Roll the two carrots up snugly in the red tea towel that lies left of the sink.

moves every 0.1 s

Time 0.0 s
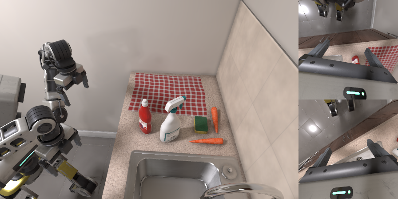C546 R429650322500600500541500591110e371613283 L423638388500600500541500591110e384618437

hold
R500498500 L500498500
R500494500e500494500 L500494500e500494500
R500489500e500487500 L500489500e500488500
R500483500e500482499 L500483500e500482501
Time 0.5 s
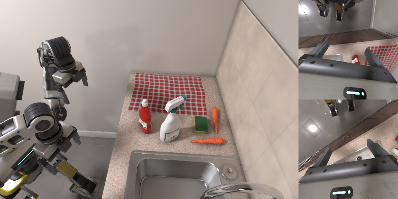C546 R429646322500600500541500591110e371610283 L423634388500600500541500591110e384615437

R500478500e500480500 L500478500e500479500
R500474500e500479501 L500474500e500478498
R500476500e500480502 L500476500e500478498
R500479500e500480500 L500479500e500480499
R500480500e500480500 L500480500e500480500
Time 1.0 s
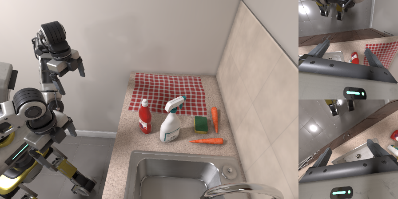C546 R429633322500600500541500591110e372599283 L423621388500600500541500591110e384603437

R500480500e500480500 L500480500e500480500
R500481500e500480500 L500481500e500481501
R500481500e500480500 L500481500e500480501
R500480500e500480500 L500480500e500480500
R500481500e500480499 L500481500e500480501
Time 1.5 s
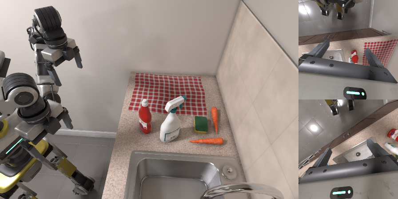C546 R429622322500600500541500591110e372587283 L423610388500600500541500591110e384592437

R500480500e500480500 L500480500e500480500
R500480500e500480500 L500480500e500480500
R500480500e500480500 L500480500e500480500
R500481500e500480500 L500481500e500480500
R500481500e500480500 L500481500e500480501
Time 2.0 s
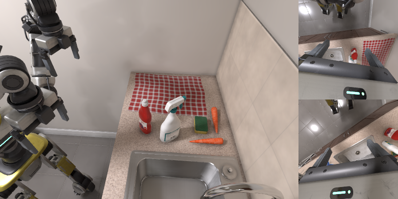C546 R429611322500600500541500591110e372576283 L423599388500600500541500591110e384581437

R500481500e500480499 L500481500e500480501
R500483500e500480499 L500483500e500481502
R500488500e499482498 L500488500e500484503
R500494500e499490499 L500494500e500491502
hold
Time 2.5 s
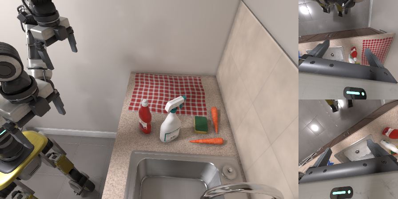C546 R429605322500600500541500591110e371567283 L423592388500600500541500591110e384572438

hold
hold
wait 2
B501500505
B503500514
B505500523
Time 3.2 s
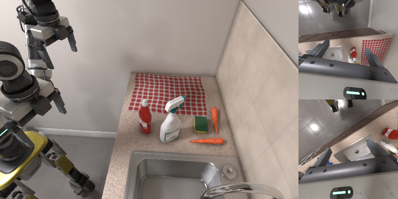C546 R430605323500600500539500592110e373567283 L423592389500600500539500592110e383572438

B506500531
B507500540
R500500501 B509501548
L500500501 B511501554
R501500501 B512501560
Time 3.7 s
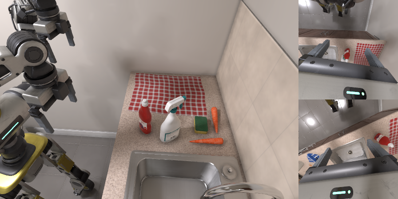C546 R437605336500600500523500597110e388567287 L420592399500600500523500597110e372572441

B513500566
B513501571
B514501575
L499500501 B515501578
B516501580
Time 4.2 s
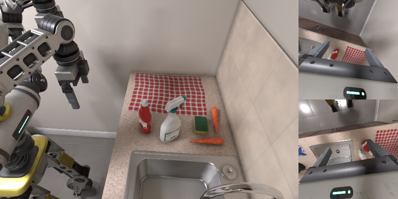C546 R444605356500600500499500600110e410567298 L411592414500600500499500600110e353572442

B516501580
B515501579
B515501578
B514501576
B514501573
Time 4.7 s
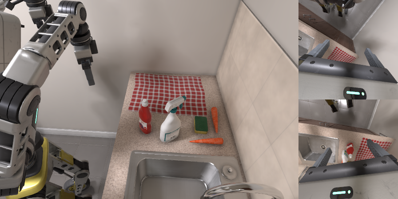C546 R445605385500600500466500594110e431567317 L395592428500600500466500594110e332572437

B513501568
B512501563
B511501557
L500500500 B510500551
L501500500 B509500543
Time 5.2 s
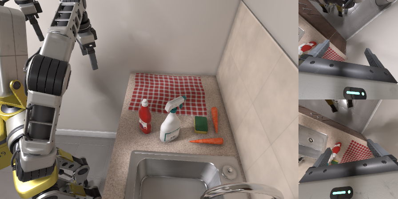C546 R440605405500600500445500583110e442567335 L381592435500600500445500583110e318572429

B507500535
B505500527
B503500518
R500499499 B502500509
R501500499 L501500500 B500500500
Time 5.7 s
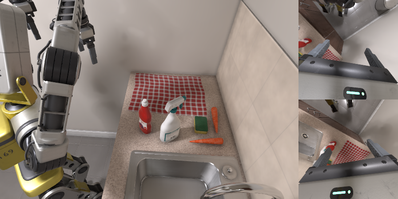C546 R437604412500600500437500578110e445567343 L375592437500600500437500578110e314572425

B500500493
B500500487
B501500481
B501500475
B501500470
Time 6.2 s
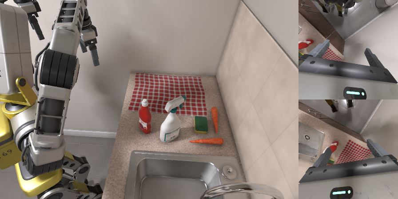C546 R441605409500600500442500581110e445567339 L381592437500600500442500581110e318572429

B501500464
B501500458
L501500500 B501500453
R501500499 B501500448
B501500443
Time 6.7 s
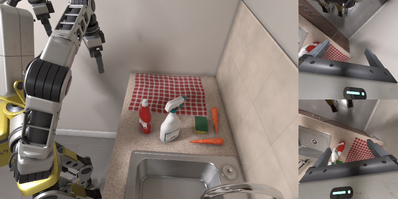C546 R450605397500600500456500590110e442567328 L396592436500600500456500590110e333572438

B501500439
B502500435
B502500431
B502500428
L500500499 B502500425
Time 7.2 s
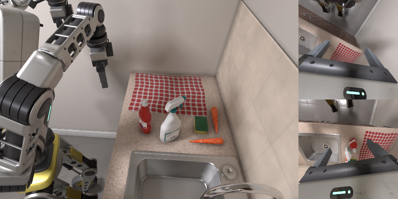C546 R460605378500600500481500598110e435567312 L417592429500600500481500598110e357572446

B502500423
B502500421
B502500419
B502500417
B502500416
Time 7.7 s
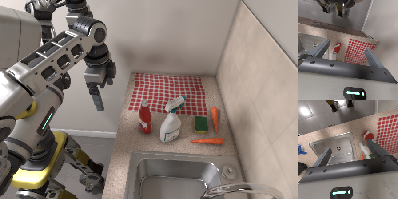C546 R465605352500600500512500599110e421567297 L440592413500600500512500599110e388572449

B502499417
B502499417
B502500418
B502500419
B502500420
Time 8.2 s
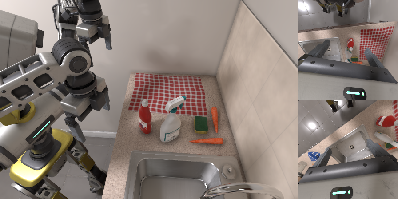C546 R461605324500600500543500590110e402567286 L457592390500600500543500590110e419572441

B502500422
B502500425
B501500428
B501500431
B502500434
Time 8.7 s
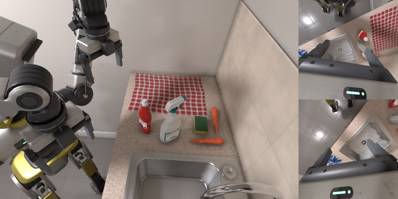C546 R452605304500600500565500576110e383567282 L465592369500600500565500576110e443572426

B502500439
B501500443
B501500448
B501500453
B501500458
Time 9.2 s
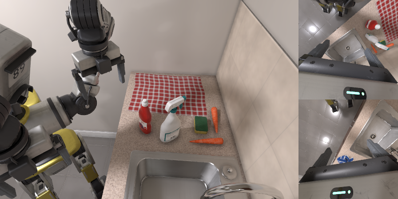C546 R439604288500600500581500559110e369567283 L467592348500600500581500559110e458572410

B501500463
B501500469
R500500501 L500500501 B501500475
B501500481
B500500488
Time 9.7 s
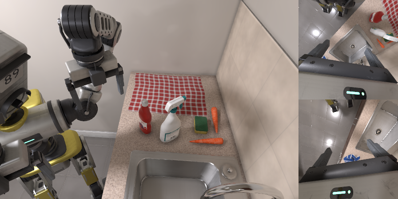C546 R432605281500600500587500549110e362567284 L466592338500600500587500549110e464572401

R501500500 B500500494
hold
hold
R500500500
hold
hold
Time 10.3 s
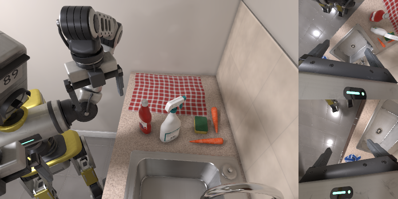C546 R431605281500600500588500548110e361567285 L466592337500600500588500548110e465572400

L514504505498493503500
L529509511497486506495
L538512515495483507500
L542513515495481507497e516522517
L543513516494479507500e514522516
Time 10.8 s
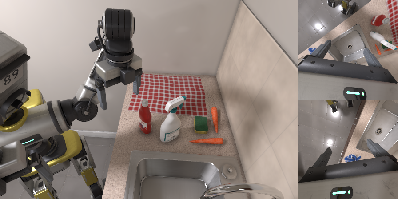C546 R431604281500600500588500548110e361567285 L482597343491599492572512568102e472580407

L543514516493479506496e514524516
L543515516493479506500e511523515
L544515516493479505497e502515513
L543515517493479504500e499513513
L543516518493479503496e502516512
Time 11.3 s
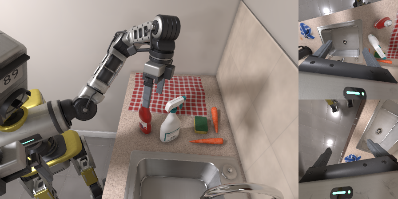C546 R431604281500600500588500548110e361567284 L505605352486595474538530588095e477592415

L544517518493478502500e503518511
L544518518493478501496e502517510
L542519519493478500500e501516510
L542520519494478500496e500514509
R500500500 L542521520494478500500e499512508
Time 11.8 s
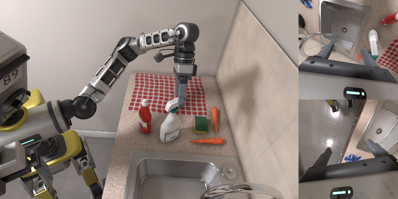C546 R431604281500600500588500548110e361567284 L529616362497590457499543590083e478601420

L541522521495478499495
L539524523496477498500
L537525524497477498495
L536527525498478498500
L534529525498477498495
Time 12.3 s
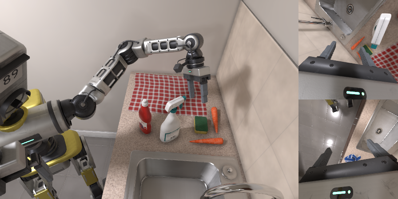C546 R431605281500600500588500548110e361567284 L551630375519587454463550578073e477607424

L531531526499477498500
L529533528501477499494
L526535529502477500500
L524538529503477500493
L523540530503478500500
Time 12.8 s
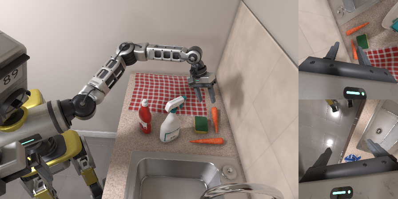C546 R431605281500600500588500548110e361567284 L566649390538587467433550556055e476609426

L523541530503478501491
L524542530503477502500
L524544528503478502500
L524546526502480502500
L523547524502482502500
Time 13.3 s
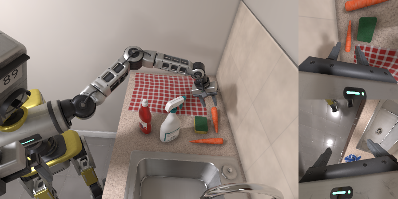C546 R431605281500600500588500548110e361567284 L578671405544589487416545529046e485613420

L522545518502486501500
L520539510501491500497
L512523504501496500497
hold
L500499500500500500500
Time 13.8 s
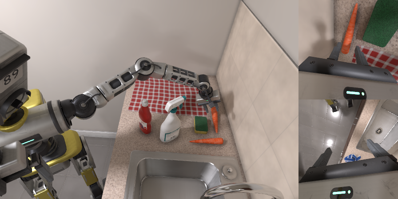C546 R431605281500600500588500548110e361567284 L587689412544590497411544514043e494621414

hold
L500500499
hold
hold
L506512499500501500497
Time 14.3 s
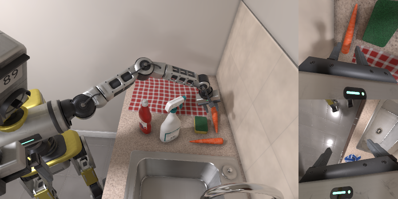C546 R431605281500600500588500548110e361567284 L587689412544590497411544514043e494621414

L513525498500502500500
L515531496
L513527498500501500500
L508515499
hold
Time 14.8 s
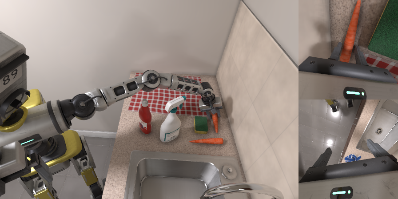C546 R431604281500600500588500548110e361567284 L593701411543590495411543516040e501631404

L502505500501500500460
hold
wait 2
L501504500500500500500
hold
hold
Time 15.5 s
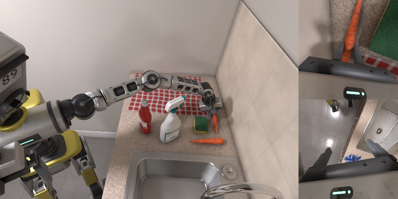C546 R431605281500600500588500548110e361567284 L593701411544590496411544516028e501631404

L492489502
L481473506501501502500
L472461514501501504500
L465461519501501506500
L462469526503501509500
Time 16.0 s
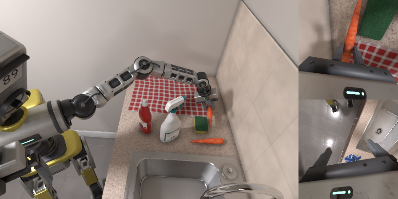C546 R431604281500600500588500548110e361567285 L582687416539592497409539517028e491619416

L461477532504502511500
L459484536504502512500
L458488538504501513500
L457491538503501512500e481492512
L456494536503500510500e478492514
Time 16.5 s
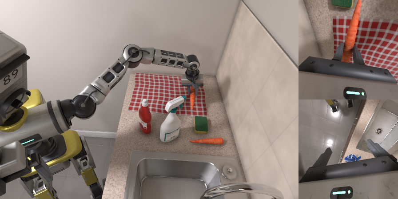C546 R431605281500600500588500548110e361567285 L560679435518598503404517522028e480610423

L455496535502499508500
L454496533501498507500
L454497531501497506500
L454499530500497505500
L453501529499496504500
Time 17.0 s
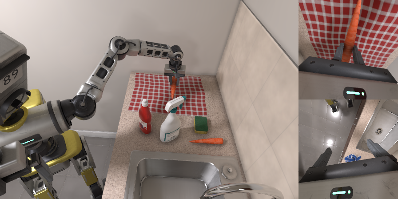C546 R431605281500600500588500548110e361567285 L534677453506600506402504519028e464605430

L453503528499495503500
L455509527499495503500
L458517525499496503500e478499505
L464527522499497502500e488498502
L471532517500497501500e496502502
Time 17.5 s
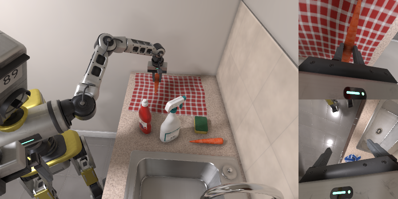C546 R431604281500600500588500548110e361567284 L511685468500600503401500511028e451604434

L482531511500498501500e502505501
L490526506e507506501
L496524503e507508502
L498522501
L499514500
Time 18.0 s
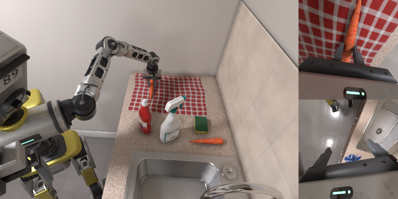C546 R431604281500600500588500548110e361567284 L505700471499600503400499509028e453608435

L500505500500500500510
L500502500500500500508
hold
hold
hold
hold
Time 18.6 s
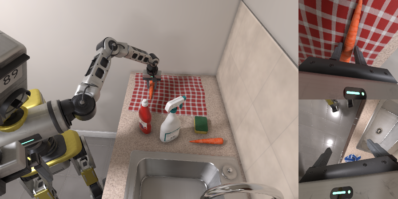C546 R431605281500600500588500548110e361567284 L505701471500600503400499509036e453609436

hold
L504481496500497501500
L510463491499494501500
L520459483498490502500
L530464475497486502500
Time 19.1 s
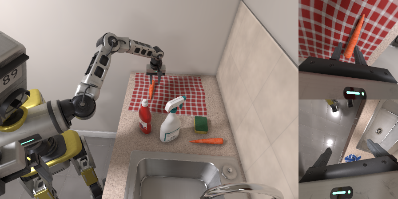C546 R431605281500600500588500548110e361567284 L511687465497600501400497497036e455602432

L537472469496482503500
L540478467495480503503
L542484465495479502500
L542488463495479501500
L541491461496478501500
